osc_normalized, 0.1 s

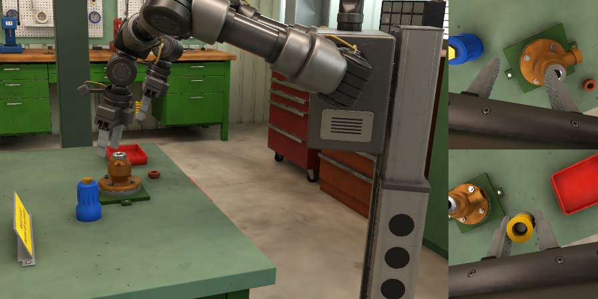R 618 -36 184, 36 13 -92, 35 -94 0, 31. L 626 186 142, 22 -5 -97, -7 -100 3, 64. Base. Camera 124 1381 499, 16 -95 -27, -98 -18 3

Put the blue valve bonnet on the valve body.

[0.004, 0.145, -0.009, 0.003, -0.002, 0.071, 0.99, 0.003, 0.086, -0.011, -0.005, 0.052, 0.092, -0.17, 0.000, 0.000, 0.000]
